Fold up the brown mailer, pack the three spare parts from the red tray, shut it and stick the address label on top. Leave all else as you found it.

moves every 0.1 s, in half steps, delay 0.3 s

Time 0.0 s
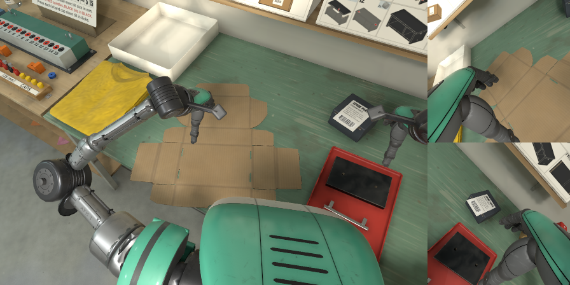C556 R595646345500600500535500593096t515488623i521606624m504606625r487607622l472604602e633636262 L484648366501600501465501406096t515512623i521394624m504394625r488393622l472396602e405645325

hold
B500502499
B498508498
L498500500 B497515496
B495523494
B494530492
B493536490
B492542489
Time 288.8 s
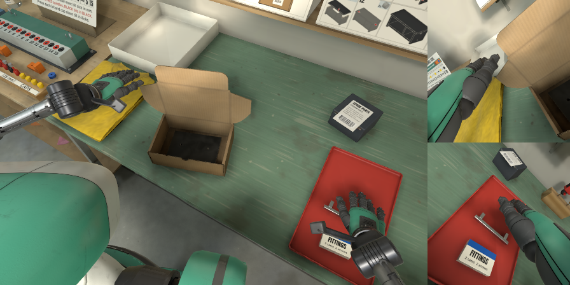C556 R573685303501600500545500590030t555604574i527643597m504653602r483642602l460623585e554590211 L429648382504598517478518404030t556396574i527357597m504347602r483355598l460377585e343630328

Lt504502501i500502502m500501501
Lt519521513i498510511m500508507r500503503
Lt520550532i496524520m500521516r502512511l502503504
Lt496578545i495532523m500533519r503525519l506508509
Lt452591538i497523514m500537515r504531519l510515515
Lt445566521i498516508m500526508l510516514
Lt457540503r502514506l506510508
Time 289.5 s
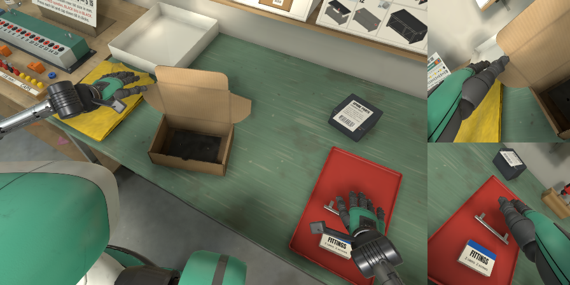C556 R573685304501600500545500590030t555604574i527643597m504653602r483642602l460623585e554590211 L429648382504598517478518404045t577427595i524373613m504361614r484363605l461379587e343630328

Lt481517497l502505503
Rr500504495 Lt491508497
Rt504498502i500498503m500499501 Lt496503499l501500500
Rt520479513i498489511m500492507r500503497l500500501 Ll501501501
Rt520449532i496480519m500479516r502490509l502497504
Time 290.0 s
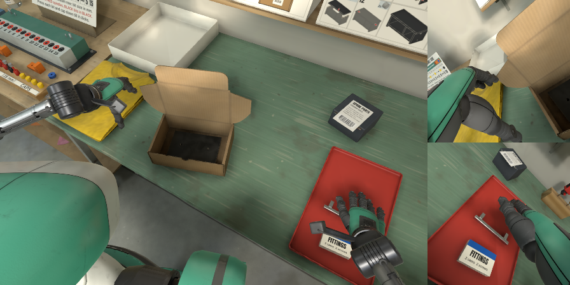C556 R573685303501600500545500590030t555604574i527643597m504653602r483642601l460623585e554590211 L429648382504598517478518404096t518510624i521394624m504393625r488392622l471396602e343630328

Rt496422545i495472521m500463520r503479516l505492509 Ll501500500
Rt452409538i496473517m500467515r504472517l509486513 Ll500499499
Rt446433520i498481510m500477508r503479511l510485513
Rt457460503m500488503r502484506
Rt481483497m500494501
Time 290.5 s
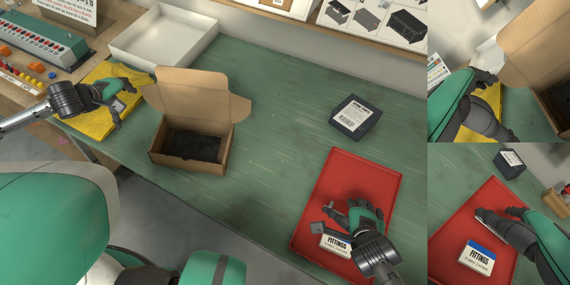C556 R573685303501600500545500590055t575559604i523625614m504632618r485633609l462620589e554590211 L429648382504598517478518404096t515512623i521395624m504393625r488393622l472397603e343630328

Rt491497499m500496500r500494502
R500510498t496507500i500494501m500493499r500492501l501496503
R501528494t498511501i500489501m500488500r500487501l501492505
R504540490500500502500t499512500i500489500m499488500r500488500
R504544490t500509500i500493499m499488500r500489500l500494503
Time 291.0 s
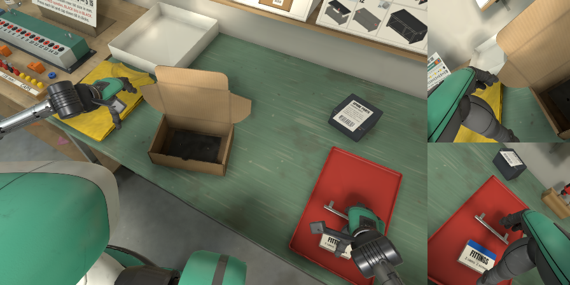C556 R573685303501600500545500590096t517489624i521606624m504607626r488608621l472604602e554590211 L429648382504598517478518404096t515512623i521395624m504393625r488393622l473399604e343630328

R501542492t500504500i500493499m500495500r500496500l500492503
R501540496t500503500m500495500r500495500l500498501
R500538498t500504500i500498500m500499500l500496502
R500534500t500512500i500497501m500497500r500497500
R498528500t500502500i500498500m500499500
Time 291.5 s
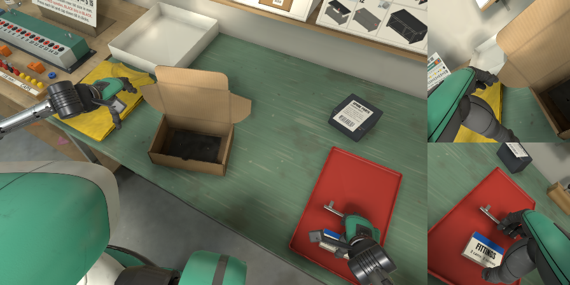C556 R573696301500600500545500590070t515505625i521589625m504590625r488591622l472592608e557597213 L429648382504598517478517404096t515512623i521395624m504393625r488393622l473399604e343630328

R500524500t500497500i500499500m500499500
R500516500
hold
hold
Rl500499500
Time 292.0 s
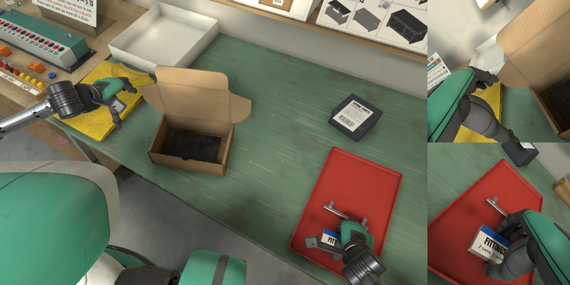C556 R573704301500600500545500590064t515508625i521586625m504588625r488588622l472590609e560602214 L429648382504598517478518404096t515512623i521395624m504393625r488393622l473399604e343630328

Rt500505500i500494500m500494500r500494500l500493500
Rt500510500i500488500m500488500r500489500l500488500
Rt500511500i500488500m500488500r500488500l500488500
Rt500510500i500488500m500488500r500488500l500489500
Rt500498500i500499500m500495500r500495500l500494500
Rt500504499i500498499m500500499r500499500l500498500
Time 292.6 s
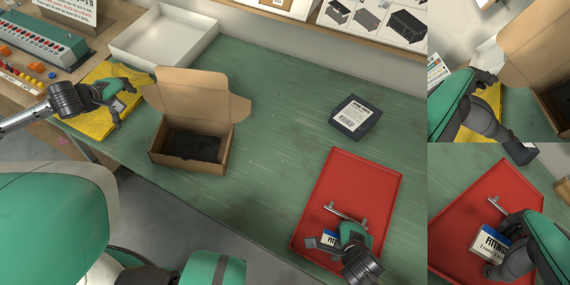C556 R573705301500600500545500590052t515513625i521579626m504580625r488580622l472580609e560602214 L429648382504598517478518404096t515512623i521395624m504393625r488393622l473399604e343630328

Rt500514498i500496499m500501499r500499500
Rt501523496i500491498m500499499r500498499
Rm500496499
Rt500521496i500487498m500493499l500498500
hold
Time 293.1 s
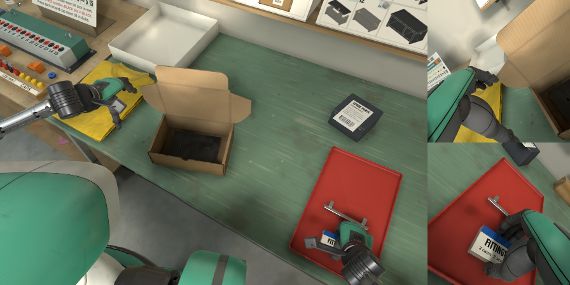C556 R573705301500600500545500590046t516515624i521576625m504576625r488575622l472573609e560602214 L429648382504598517478518404096t515512623i521395624m504393625r488393622l473399604e343630328

hold
R500496500
R500478500
R495458503
R473444520
R449436539
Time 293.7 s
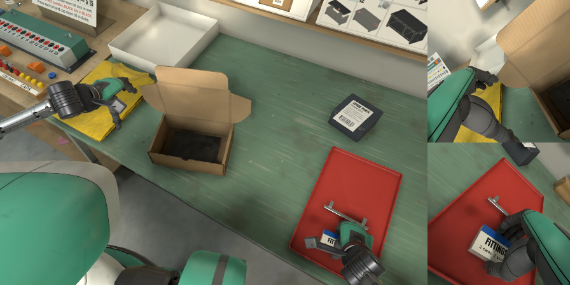C556 R573704301500600500545500590044t516516624i521575625m504575625r488575622l472571609e560602214 L429648382504598517478518404096t515512623i521395624m504393625r488393622l473399604e343630328

R440434549
R437438553500498500500
R435458565500494500500
R438478575500492500500
R439490584500490500500
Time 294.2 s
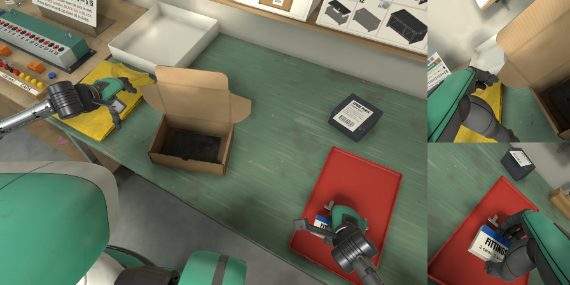C556 R563688310500600500545500590044t516516624i521575625m504575625r488575622l472571609e559598215 L429648382504598517478518404096t515512623i521395624m504393625r488393622l473399604e343630328

R439492584502490500500
R437490583502490500500
R437490583500490500500
R435490583500490500500
R437490583502490500500
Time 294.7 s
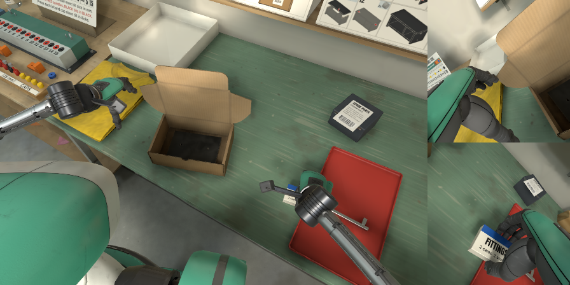C556 R546683331500600500537500593044t516516624i521575625m504575625r488575622l472571609e568612235 L429648382504598517478517404096t515512623i521395624m504393625r488393622l473399604e343630328

R437490583502490500500e493544600
R437492581500490500500
R437490581500488498500t499521496m501494499
R435490579502490500500 L500498500
R424494561502494500500
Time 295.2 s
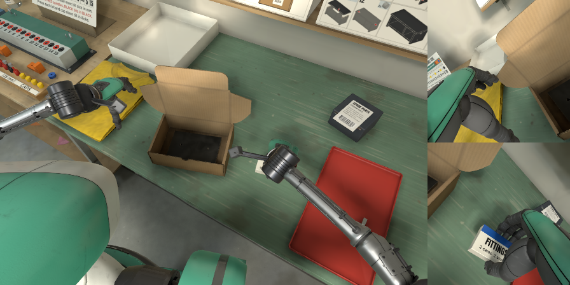C556 R530681352499600500529500596044t516516624i521575625m504575625r488575622l472571609e569624256 L429648382504598517478518404096t515512623i521395624m504393625r488393622l473399604e343630329

R413500539502496500500
R403504523
R399506515e455518568
R401510513
R409516514
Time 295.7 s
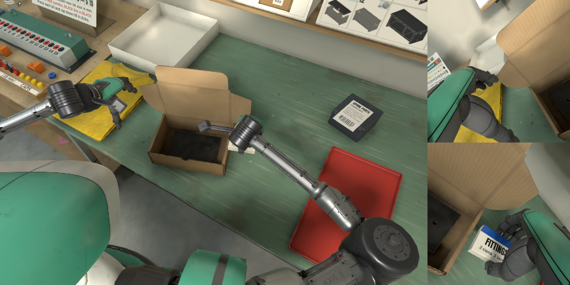C556 R508680371499600500522500598044t515516624i521575625m504575625r488575622l472571609e559634285 L429648382504598517478517404096t515512623i521395624m504393625r488393622l473399604e343630329

R425534517
R443550517
R468556511
R489556504
R500548500e494512497
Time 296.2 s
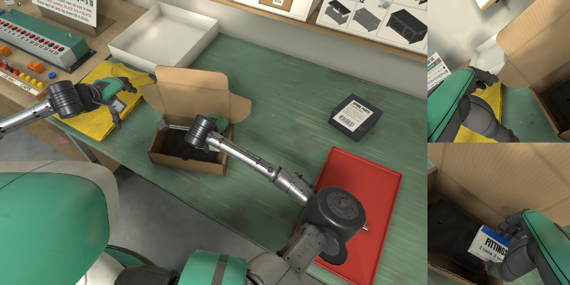C556 R485684375500600500522500598044t515516624i521575625m504575625r488575622l472571609e548638297 L429648382504598517478518404096t515512623i521395624m504393625r488393622l473399604e343630329

R500538498
R500526500
R500522500t500515498i499491499m500495499r500498500
R500512500t500505500i500497500m500498500r500499500
Rt500499500i500501500m500501500r500501500l500501500
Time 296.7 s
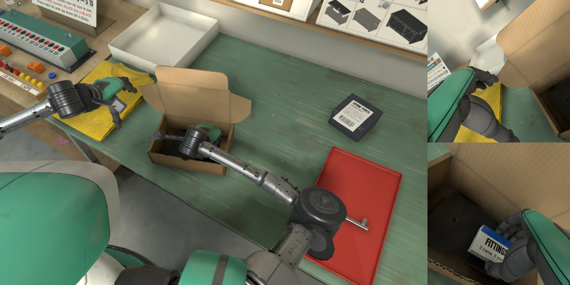C556 R481699377500600500522500598044t515516624i521575625m504575625r488575622l472571609e543644299 L429648382504598517478518404096t515512623i521395624m504393625r488393622l473399604e343630329

Rt500499500i500501500l500502500
Rt500499500i500502500m500502500r500502500l500503500
Rt500499500i500502500m500503500r500503500l500503500
Rt500495500i500506500m500506500r500506500l500507500
Ri500507500m500507500r500507500l501510500
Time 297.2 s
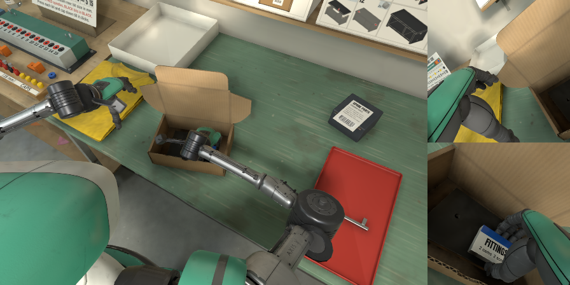C556 R481701377500600500522500598049t515513625i521577626m504577626r487577622l472573609e543645298 L429648382504598517478517404096t515512623i521395624m504393625r488393622l473399604e343630329

Rt500497500
Rm500502500
Rl500504500
hold
hold
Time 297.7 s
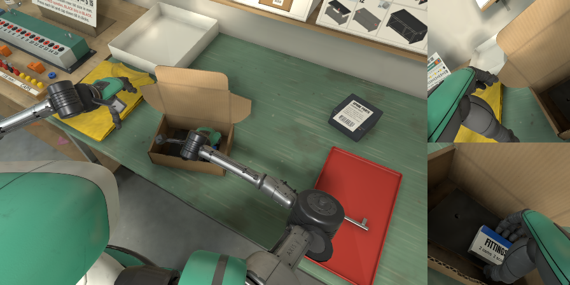C556 R481701377500600500522500598061t515509625i521584626m504584626r487585622l473586609e543645298 L429648382504598517478517404096t515512623i521395624m504393625r488393622l473399604e343630329

R500472500
R502442498t500502500i500498500m500497500r500497500l500497500
R518426491t500508500i500493500m500491500r500492500l500492500
R535424485t500512500i500489500m500488500r500488500l500489500e534464487
R559438485t500511500i500489500m500488500r500488500l500489500e545462473
R579458486t500509500i500494500m500494500r500495500l500496500
R593476488t500503500i500495500m500497500r500497500l500496500
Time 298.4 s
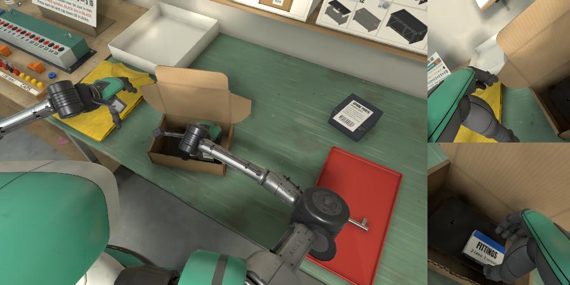C556 R483689375499600501522500598051t515513625i521580626m504579626r487579622l473581609e547639297 L429648382504598517478517404096t515512623i521395624m504393625r488393622l473399604e343630329

R601486489t500500499i500498500
R602488492t500504499i500495499m500498499
R599490489t500502500i500499500m500499500
R594498470498506500500
R587508449498510500500i500501500e534472422
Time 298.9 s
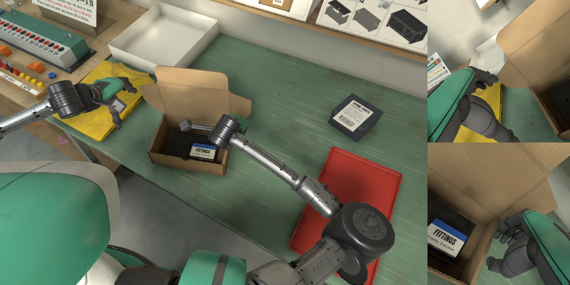C556 R507680372499600500522500598033t515522624i521570626m504570626r487570622l472572609e560633282 L429648382504598517478517404096t515512623i521395624m504393625r488393622l473399604e343630329

R582512440500512498500e531468416
R580512440500514500500
R580512440500514500500
R582512440500514500500
R582512440498514500500
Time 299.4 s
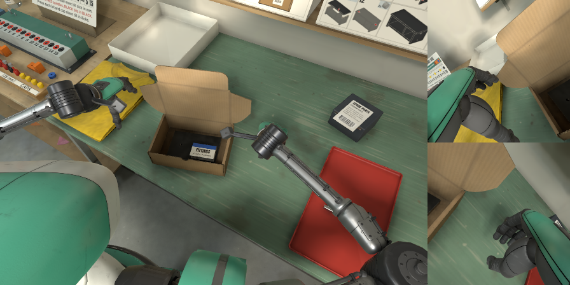C556 R531681361500600500529500596030t515524624i521569625m504569626r487570622l472572609e568625261 L429648382504598517478517404096t515512623i521395624m504393625r488393622l473399604e343630329

R582512440498514500500
R580512440500512500500
R580512440500512500500
R582512440498514500500
R582512440500514500500
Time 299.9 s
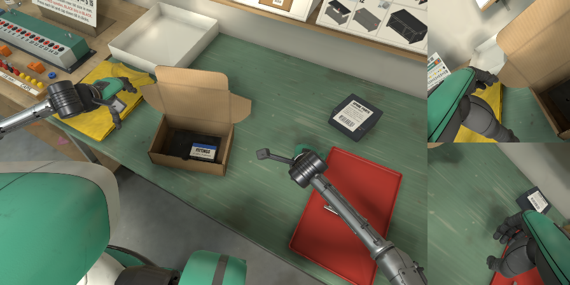C556 R551684346500600500540500592030t515524624i521569625m504569626r487570622l472572609e570618244 L429648382504598517478517404096t515512623i521395624m504393625r488393622l473399604e343630329

R582514440500514500500
R575512445500512500500e486478461
R548506465500508500500
hold
hold
